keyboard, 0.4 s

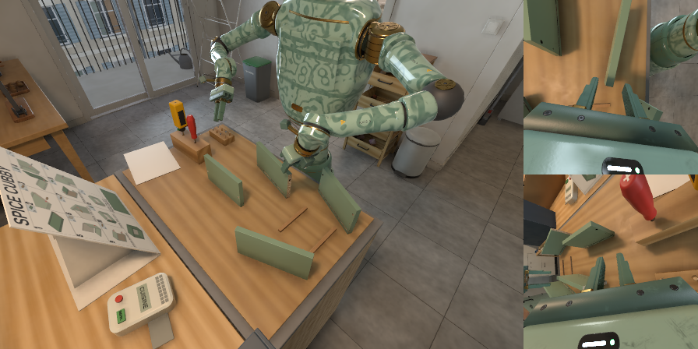R -176 521 889, -13 67 -73, -63 52 58, 22. L 92 539 614, -21 91 36, 86 -1 51, 44. Base. Camera 704, 0 68 73, 100 1 0

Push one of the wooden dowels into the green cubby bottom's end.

R> d6 f46 w41 i3 q11 j11
